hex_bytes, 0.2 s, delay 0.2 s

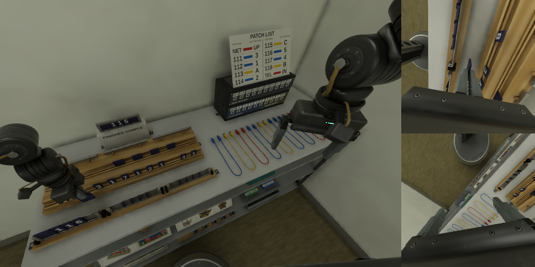R 244 305 236, 0 100 0, -97 0 24, 110. L -435 578 232, 0 100 1, -40 -1 92, 4. Camera 710, 0 73 68, 100 0 0

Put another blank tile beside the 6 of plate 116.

80080080080080080000081D77E849800800800FFE
